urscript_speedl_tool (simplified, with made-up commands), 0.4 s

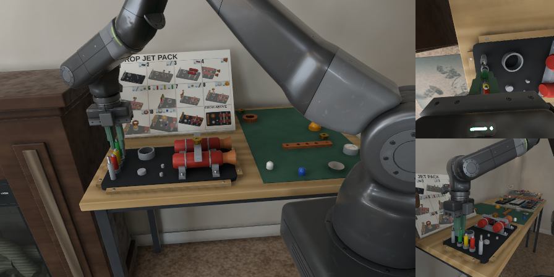R -280 361 696, 0 100 0, 100 0 6, 14. Camera 1229, -2 45 89, 100 4 0

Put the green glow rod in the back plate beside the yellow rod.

speedl(in_tool([0.000, -0.001, 0.013, 0.00, 0.00, 0.00]), a=5)
rq_move(254)
